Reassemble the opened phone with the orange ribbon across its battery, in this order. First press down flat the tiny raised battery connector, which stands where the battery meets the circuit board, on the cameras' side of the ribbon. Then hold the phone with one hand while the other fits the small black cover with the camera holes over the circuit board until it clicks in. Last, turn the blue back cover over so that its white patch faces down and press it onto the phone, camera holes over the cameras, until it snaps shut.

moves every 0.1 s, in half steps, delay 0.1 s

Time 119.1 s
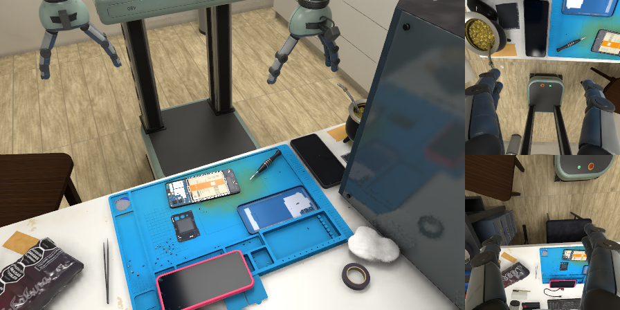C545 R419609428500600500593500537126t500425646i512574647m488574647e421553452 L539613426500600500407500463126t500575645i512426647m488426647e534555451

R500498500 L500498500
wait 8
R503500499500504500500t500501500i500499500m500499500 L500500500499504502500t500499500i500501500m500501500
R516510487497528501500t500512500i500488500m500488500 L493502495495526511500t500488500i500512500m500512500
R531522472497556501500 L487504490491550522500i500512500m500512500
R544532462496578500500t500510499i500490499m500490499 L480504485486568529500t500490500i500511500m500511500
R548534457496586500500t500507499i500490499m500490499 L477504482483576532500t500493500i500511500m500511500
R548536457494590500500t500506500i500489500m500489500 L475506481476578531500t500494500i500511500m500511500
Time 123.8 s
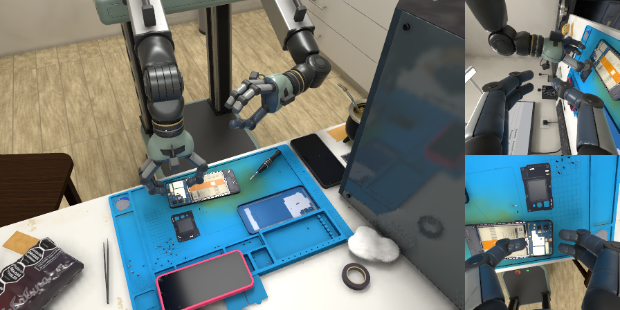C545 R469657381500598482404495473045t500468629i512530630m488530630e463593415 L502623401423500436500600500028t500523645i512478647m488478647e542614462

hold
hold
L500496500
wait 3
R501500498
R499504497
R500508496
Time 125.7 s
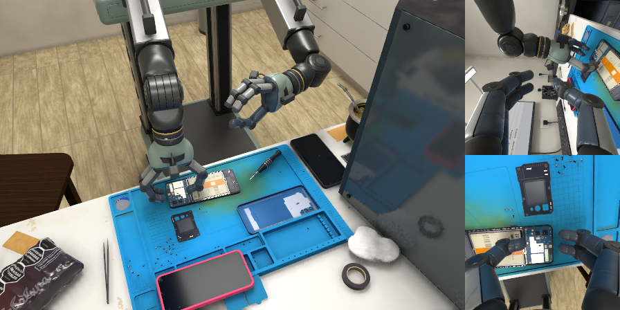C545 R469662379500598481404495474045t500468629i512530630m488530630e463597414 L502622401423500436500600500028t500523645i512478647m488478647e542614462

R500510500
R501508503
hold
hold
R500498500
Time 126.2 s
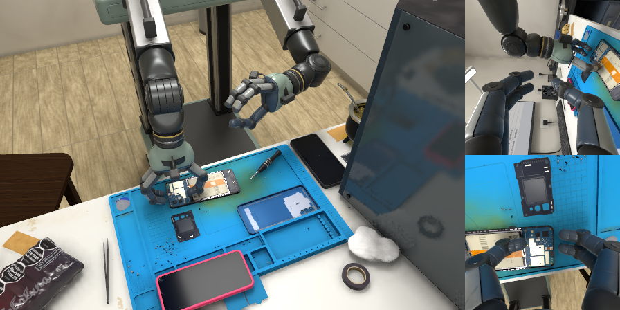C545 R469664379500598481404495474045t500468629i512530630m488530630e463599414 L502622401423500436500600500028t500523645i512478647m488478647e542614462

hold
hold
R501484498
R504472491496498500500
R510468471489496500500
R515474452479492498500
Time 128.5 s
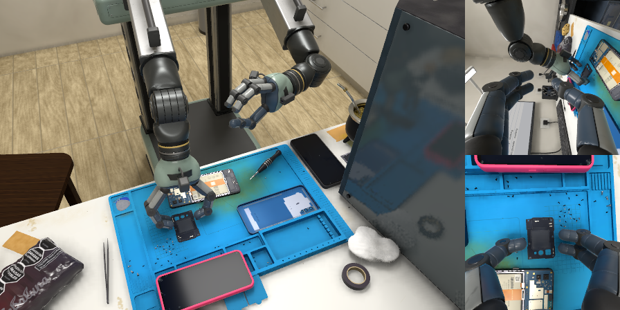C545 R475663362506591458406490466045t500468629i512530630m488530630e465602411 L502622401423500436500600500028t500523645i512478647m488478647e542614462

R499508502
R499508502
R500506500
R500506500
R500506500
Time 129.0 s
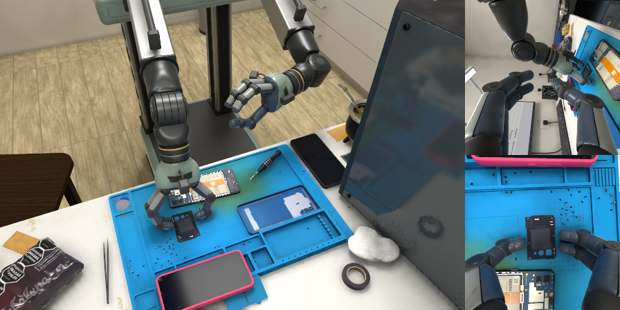C545 R474665363506591458406490466045t500468629i512530630m488530630e464604412 L502622401423500436500600500028t500523645i512478647m488478647e542614462

hold
R500498500
Rt500499501
Rm500501501
hold
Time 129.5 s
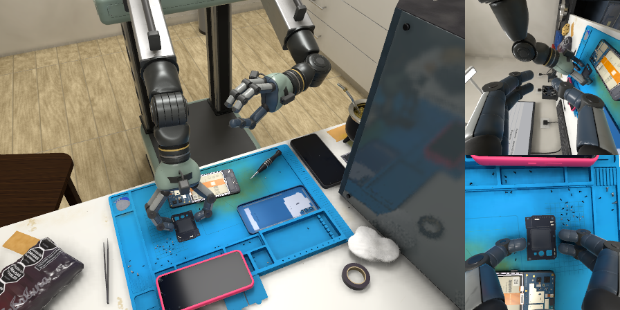C545 R475665363506591458406490466045t500468629i512530630m488531630e464604412 L502622401423500436500600500028t500523645i512478647m488478647e542614462

hold
hold
hold
Rt500506500i500495500m500495500
hold
R500500500t500506500i500495500m500495500
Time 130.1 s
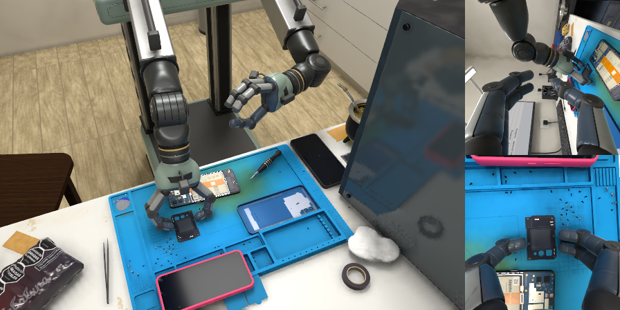C545 R474665363506591458406490466044t500469630i512530630m488531631e464604412 L502622401423500436500600500028t500523645i512478647m488478647e542614462

R499502502t500499500i500501500m500499500
Rt500501499i500500499m500497499
Rt500503498i500499499m500496498
hold
Ri500498500m500496499
Rm500495499
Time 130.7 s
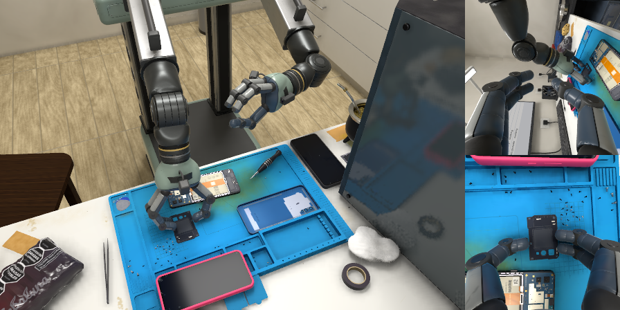C545 R474665363506591458406490466038t500472629i512525629m488529630e464604412 L502622401423500436500600500028t500523645i512478647m488478647e542614462

hold
Ri500499500
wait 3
R500496500 L497504497
R500488500 L493510495
R500480500 L490516492
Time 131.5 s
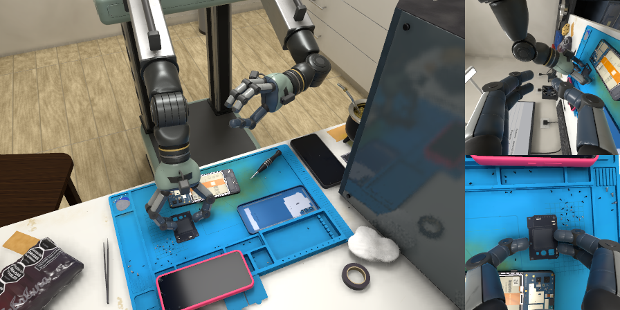C545 R474665363506591458406490466037t500472629i512524629m488529630e465604412 L502622401423500436500600500028t500523645i512478647m488478647e542614462

R501468503 L489516491
R501450507500494500500t500502500i500501501m500496500 L489516491
R503434514500484500500 L488516493
R504430528500470500500m500496499 L490516494
R506436539500458500500 L490516492
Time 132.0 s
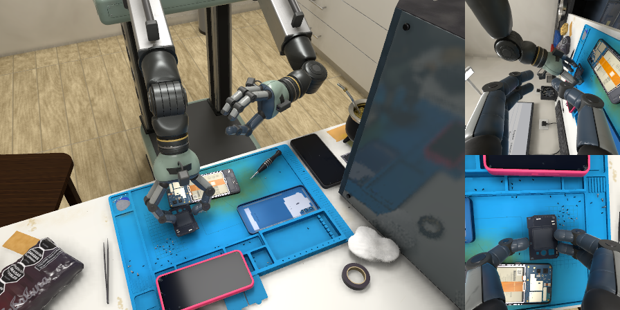C545 R475658363507591458407490463037t500472630i512524630m488529631e464598413 L499626399423500436500600500028t500523645i512478647m488478647e540617460

R504444547500450500500 L490516492
R505448550500444500500 L489516491
R507450551501442498500 L489516491
R509450551501442498500t500503499 L489518491
R507450551501444498500i500499499m500496498 L490518492
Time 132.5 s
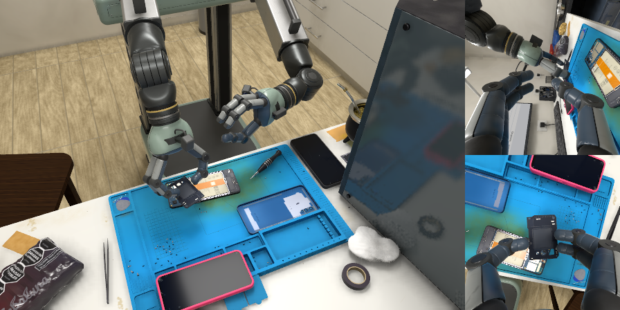C545 R476646373520591463425490434038t500472630i512525630m488529631e458588419 L497630397423500436500600500028t500523645i512478647m488478647e538620458

R507450551500444500500t500504498m500495498 L490518492
R507450551500444500500 L490516492
R509452547500446500500i500499500 L490514492
R506466533500460500500m500494498 L493510495
R503482519
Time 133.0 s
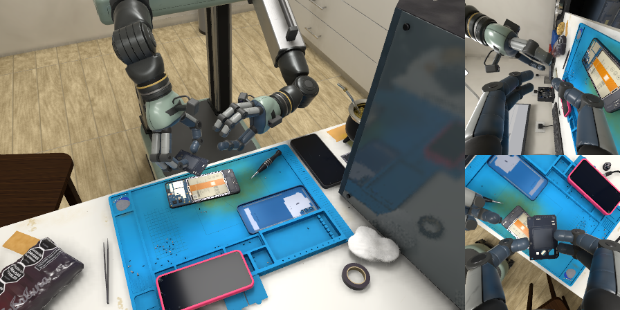C545 R478636383533591474457490410037t500472629i512524630m488529631e453579424 L495634395423500436500600500028t500523645i512478647m488478647e537624456

Rt500502499i500501500m500496498
Rm500496499
L500498500
R500498500
L493500495501500503500
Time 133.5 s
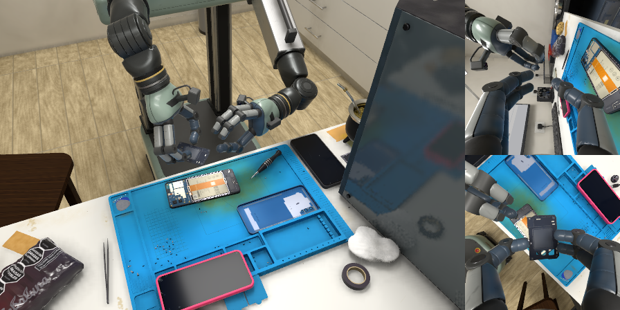C545 R479634386536591477466490407037t500472629i512524630m488529631e452578424 L495634395423500436500600500028t500523645i512478647m488478647e536624456

L484502487502498505500
L476502479504496506500
L472502478504496506500
L472500478
L474500479
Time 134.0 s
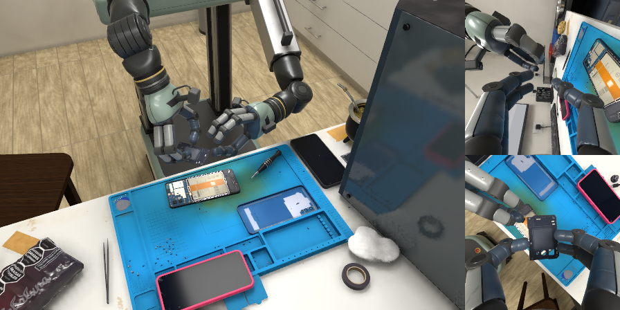C545 R479634385536591477466490407037t500472629i512524630m488529631e452577424 L491635392424499435498600502028t500523645i512478647m488478647e533625454

L476498479
L478498480
L483498484
L489498491
hold
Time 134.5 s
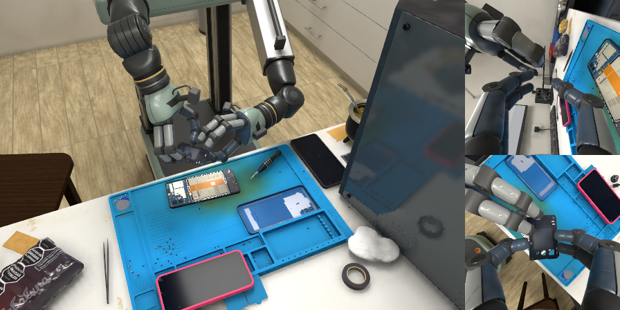C545 R479634385536591477466490407037t500472629i512524630m488529631e452577424 L487635388424499434497600502028t500523645i512478647m488478647e529626450

hold
hold
Lt500496500i500505500m500505500
hold
Lt500496500i500505500m500505500
Lt500496500i500505500m500505500
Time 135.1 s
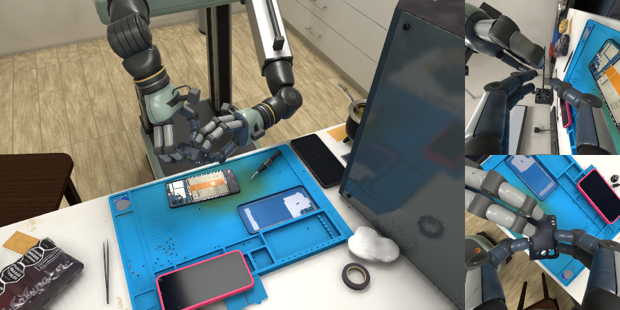C545 R479634385536591477466490407037t500472629i512524630m488529631e452578424 L486635387424499434497600502022t500520645i512481647m488481647e528626450

Lt500496500i500505500m500505500
Lt500496500i500505500m500505500
Lt500496500i500505500m500505500
Lt500496500i500505500m500505500
Lt500496500i500506500m500506500
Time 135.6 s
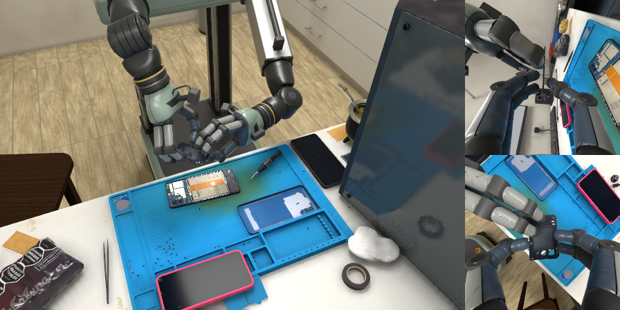C545 R479634385536591477466490407037t500472629i512524630m488529631e452578424 L486635387424499434497600502010t500515645i512488647m488488647e528626450

Lt500496501i500506500m500506500
Lt500496501
Lt500495500
Lt500497499i500503499m500502499
Lt500494496i500506497m500506497
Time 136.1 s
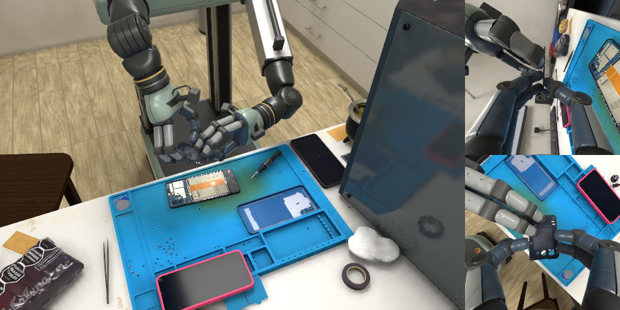C545 R479634385536591477466490407037t500472629i512524630m488529631e452578424 L486635387424499434497600502000t500510646i512494647m488494647e528626450

Lt500491495i500509496m500509496
Lm500508496
Lt500491496
hold
Lm500507497
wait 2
Rt500501500m500498499
Rt500501500m500500501
Rt500498500i500502500m500502500
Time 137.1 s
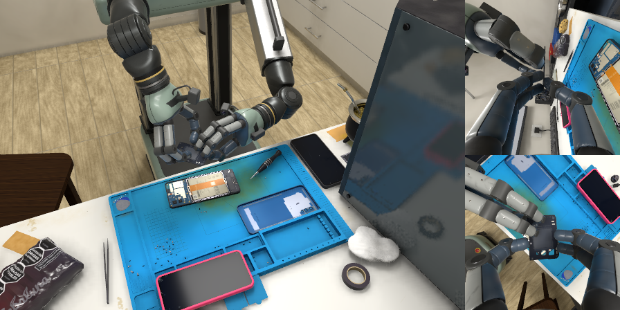C545 R479634385536591477466490407037t500472630i512524630m488529631e452578424 L486635387424499434497600502000t500509645i512495647m488495646e528626450

Rt500496500i500504500m500504501
Ri500504500m500503500
Ri500505500m500501499
Ri500503501
Ri500502501
hold
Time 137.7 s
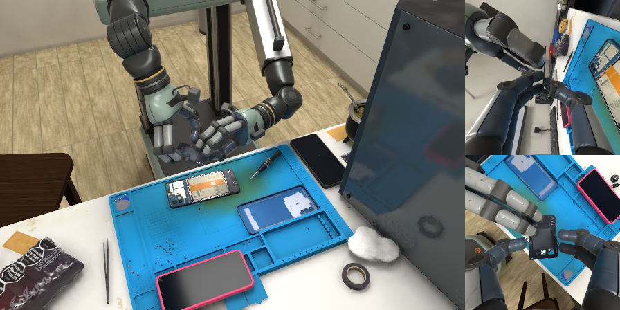C545 R479634385536591477466490407046t500468630i512530631m488531631e452577424 L486635387424499434497600502000t500509645i512495647m488495646e528626450

Ri500501500
R499488502
R496470505
R491454505
R488444508
R489440506 L500498500517500516500
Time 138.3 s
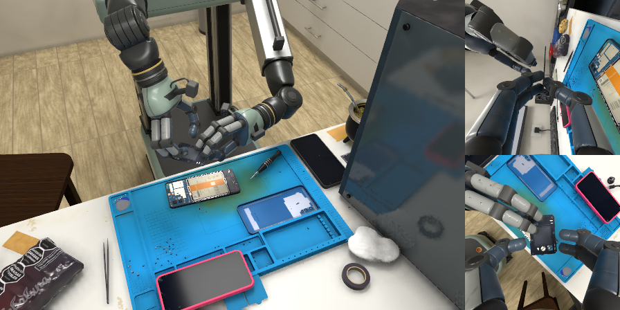C545 R478630386536591477466490407046t500468630i512531631m488531631e451575424 L486635387424499434497600502000t500509645i512495647m488495646e528626450

R490440509 L500498500550502542500
R494450504504508502500 L500498500580502569500
R503468497507524505500 L500498500596502583500
R511484489510538506500 L502498501602502589500
R514494486510546506500 L501498503604502590500
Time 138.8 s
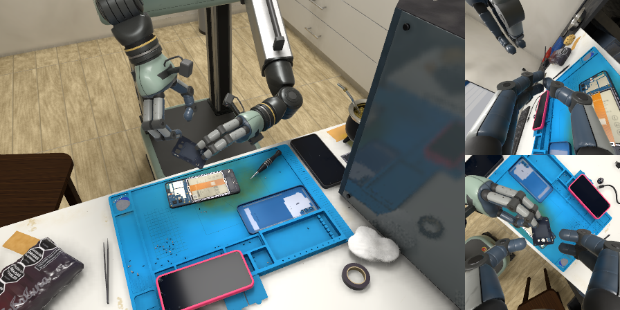C545 R476620386533592477459492409046t500468630i512531631m488531631e451566425 L486635387424499435462582543000t500509645i512495647m488495646e528626450

R514496486508550506500 L501498503604502590500
R514496486507552505500 L499498502604502590500
R514496486504552506500 L500498500604502590500
R515496485502552505500 L500498500604502590500
R515496485500552504500 L500498500604502590500
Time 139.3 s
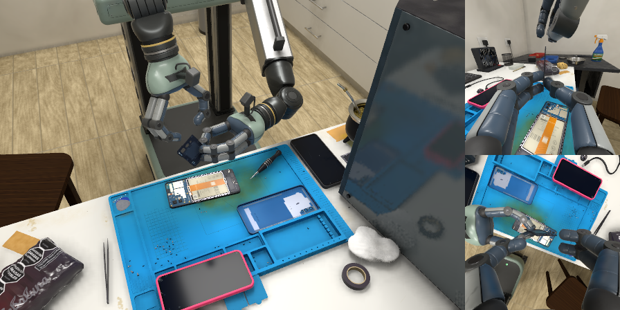C545 R479620383520594473430494429046t500468630i512531631m488531631e459564424 L486635387424499435435498576000t500509645i512495647m488495646e528626450

R515496485498552504500 L500498500604502590500
R514496486497552501500 L500498500604502590500
R514496486496552500500 L499498502604502590500
R514496486494550500500 L499498502604502590500
R514498486491550501500 L499498502604502590500
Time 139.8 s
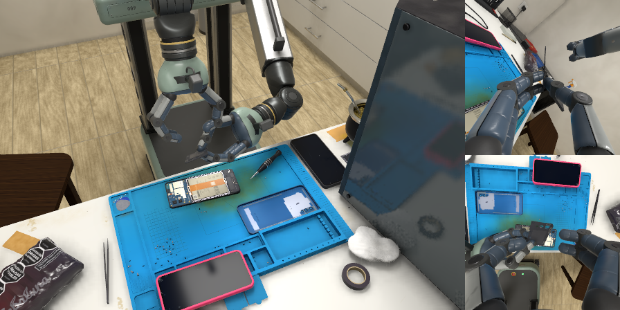C545 R482619380507594467409492459046t500468630i512531631m488531631e468563424 L486635387424498435466416542000t500509645i512495647m488495646e528626449

R512510487492542499500 L500498500586500574500
R508532492 L500498500556500549500
R503552497498512499500
R500564500
R502556501
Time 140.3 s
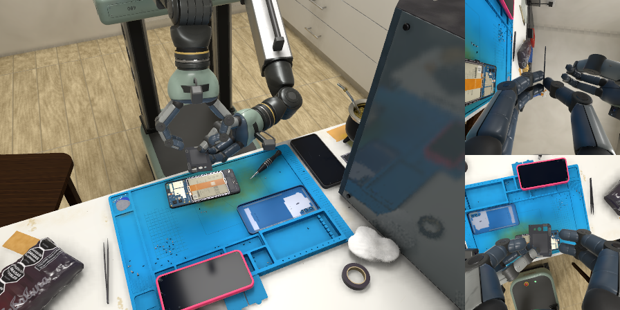C545 R483625378500593462402492481046t500468630i512531631m488531631e474568424 L486635387425498434504400498000t500509645i512495647m488495646e528626450

R499536502
hold
hold
hold
hold
R502502501500500506500
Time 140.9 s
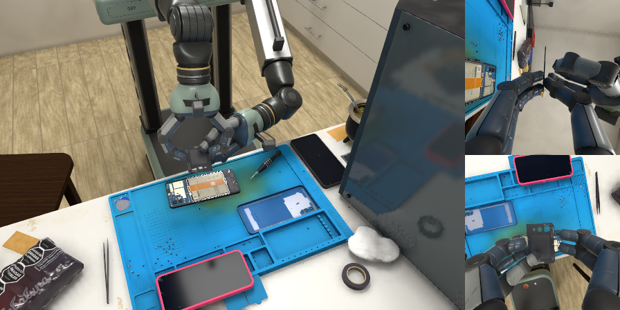C545 R483631378499593462402492481046t500468630i512531631m488531631e474574424 L486635387425498434504400498000t500509645i512495647m488495646e528626450

R503506499500502511500
R504510500502502512500
R503510499502502512500
R502510501
R500510500
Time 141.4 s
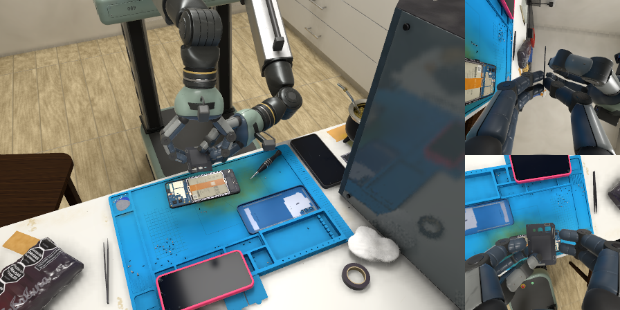C545 R483633378493593463403485482046t500468630i512531631m488531631e478575424 L486635387425498434504400498000t500509645i512495647m488495646e528626450

R500508500
hold
hold
hold
Rt500507500i500495500m500495500
hold
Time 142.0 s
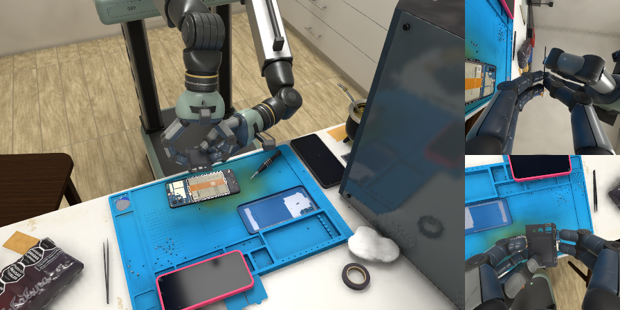C545 R483634378492593463403485482046t500468630i512531631m488531631e478577423 L486635387425498434504400498000t500509645i512495647m488495646e528626450

Rt500503500i500495500m500495500
Rt500500499i500500499m500499500 L502498501
Rt500502499i500500499m500498499
Rt500504498i500499499m500497498
hold
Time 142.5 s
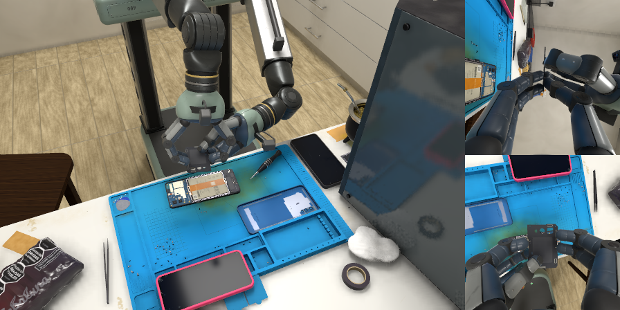C545 R483634378492593463403485482039t500471630i512527630m488528631e478577423 L486635387425498434504400498000t500509645i512495647m488495646e528626450

Rt500505498i500498500
Ri500498500m500496499 Lt500490496i500509496m500506498
hold
hold
hold
Lt500495498i500504498m500503499
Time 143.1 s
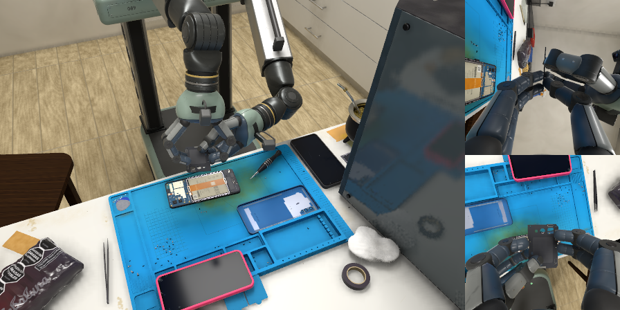C545 R483634378492593463403485482037t500472630i512524629m488528631e478577423 L486635387424498434504400498000t500509646i512495647m488495647e528626450

Lt500500499i500501500m500501500
Lt500502500i500498500m500498500
Lt500504500i500496500m500496500
Lt500509499i500489499m500489499
Lt500507500
Lt500503500i500493500m500493500
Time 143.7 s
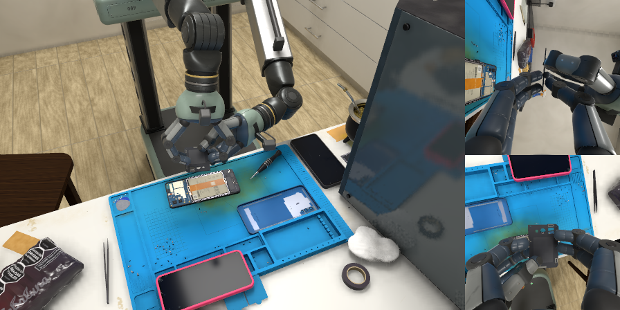C545 R483634378492593463403484482037t500472629i512524629m488529631e478577423 L486635387425498434504400498007t500514646i512490647m488491647e528626450

hold
hold
hold
L510498508
L525498523
L539500536501500498500
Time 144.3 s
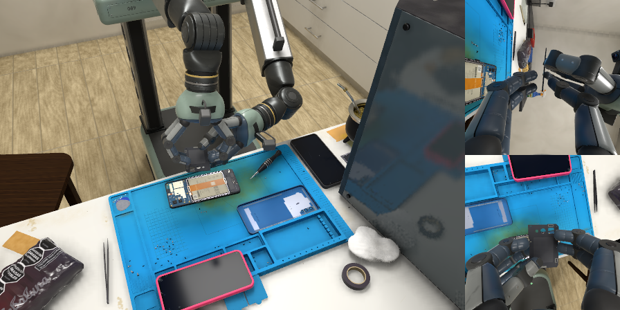C545 R483634378492593463403485482037t500472629i512524629m488529631e478577423 L486635387425498434504400498016t500517645i512484647m488484647e528626450

L547500543503502499500
R490510504499498497500 L543504537511504494500
R473532508500494496500 L531508526525510486500
R456554512499492493500 L517512511540512475500
R447566513499490493500 L506516500552510467500
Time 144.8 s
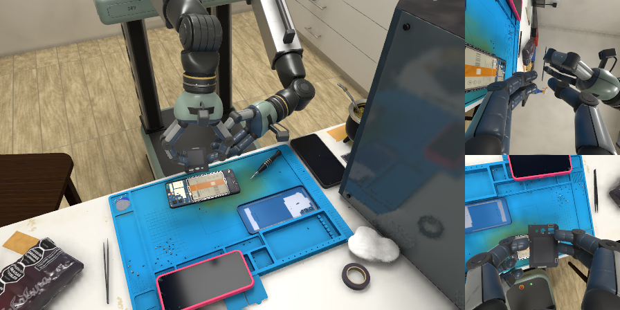C545 R482636378493593463403485481037t500472629i512524629m488529631e476578424 L494636394423504436501400493016t500517645i512484647m488484647e536624456

R447568513499490493500 L502520494558504459500
R449568514499490493500 L500522494558496453500
R459564511498492495500 L499524493554486449500
R471560508t500504499m500494498 L496524494548478446500
R485554505499498497500 L496526494538470444500
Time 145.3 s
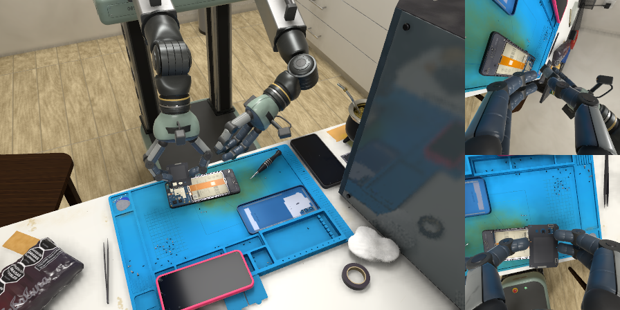C545 R472650380501592462404490474037t500472629i512524629m488529631e464590428 L495642394430548448474414456016t500517645i512484647m488484647e533606450

R493552501 L494528493527464444500
R497540501 L495534496515464452500
R499526502 L495538496508472464500
L498546499502482479500
L498550499
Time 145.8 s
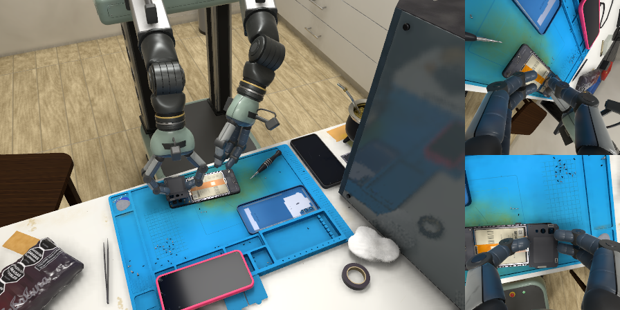C545 R470660381502592461404491473037t500473630i512524629m488529631e462598428 L495649393464577448461436433016t500517645i512484647m488484647e515597449

L500544500
L499528502
hold
hold
hold
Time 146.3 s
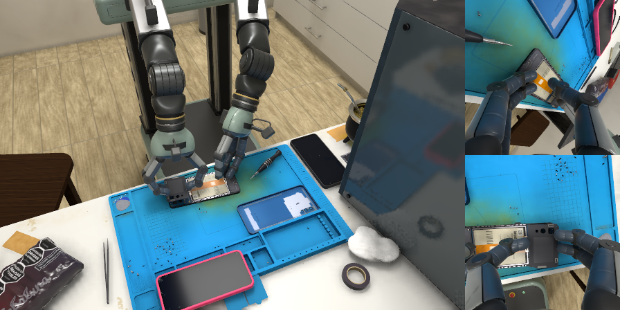C545 R470661381502592461404491473037t500473630i512524629m488529631e462599428 L495657393469579446461438432016t500517645i512484647m488484647e513603450

hold
hold
hold
L500500500
hold
hold
hold
L502500501
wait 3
R500498500500498500500
R502502501502496501500
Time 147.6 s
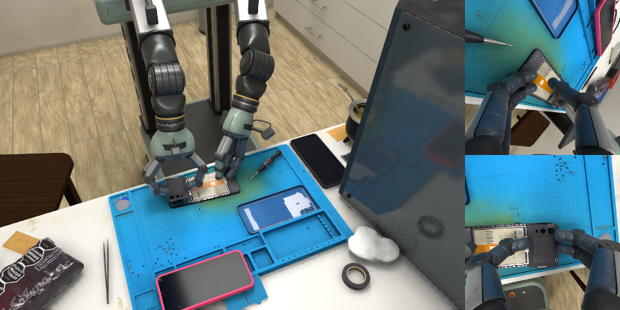C545 R470660381502592461404491473037t500473630i512524629m488529631e462599428 L495658393469579446461438432016t500517645i512484647m488484647e513603450

R503506499504492502500 L499500502
R504510500504492502500
R503510499504492502500
R502508501 L500500500
R502506501
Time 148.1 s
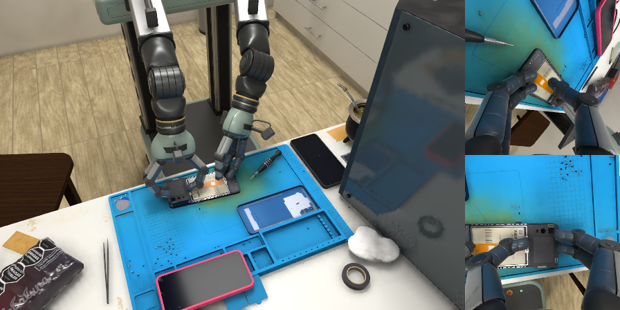C545 R470662381503593463405491469037t500473630i512524629m488529631e462600427 L495658393469579446461438432016t500517645i512484647m488484647e513604450

R501506503 L500500500
R502506501 L500500500
R500506500
R500506500 L500500500
hold
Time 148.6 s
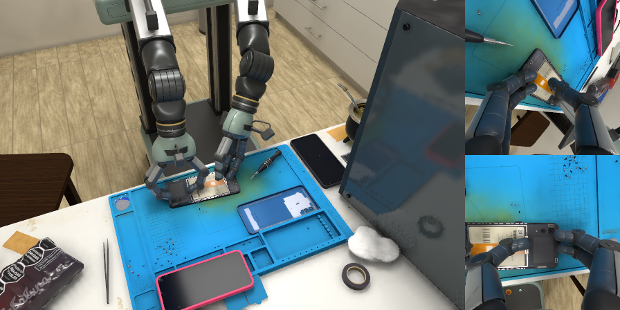C545 R471664381503593464406491468037t500473630i512524629m488529631e462601426 L495658393469579446461438432016t500517645i512484647m488484647e513604450

R500498500
L500500500
hold
Rt500503500i500499500m500493497
hold
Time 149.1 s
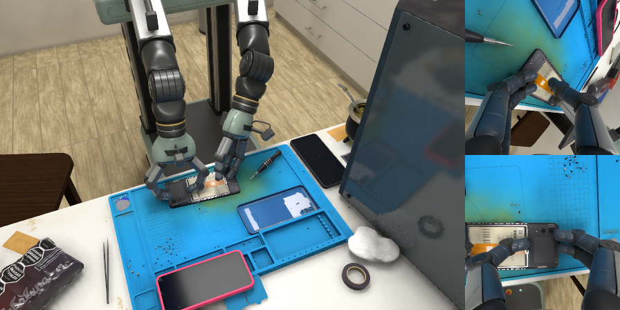C545 R471664381503593464406491468037t500473629i512524629m488529631e462601426 L495658393469579446461438432016t500517645i512484647m488484647e513604450

hold
L500500500
hold
Rt500502499m500495498
Rt500501500m500499500
